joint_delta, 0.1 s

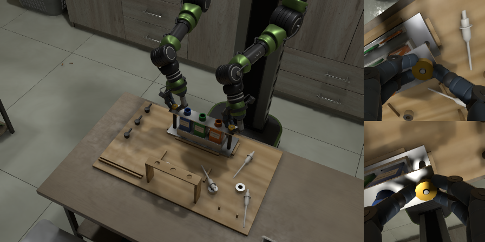R joints -4 21 66 35 -77 103, 605 -131 156, -2 -6 -100, -25 -97 6, 18, tips 0 -18 145, 12 17 146, -12 18 146. L joints -17 22 64 -36 -77 -103, 607 119 156, -5 -4 -100, 57 82 -7, 17, tips 0 18 144, 12 -16 146, -12 -18 146. Torso joints 835. Base. Camera 1626 398 1298, -61 -30 -73, -45 89 1

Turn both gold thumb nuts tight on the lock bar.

R479448576385667846485t500505498i500495498m500494498 L521446580618674151485t500488496i500510497m500510497 B500500500
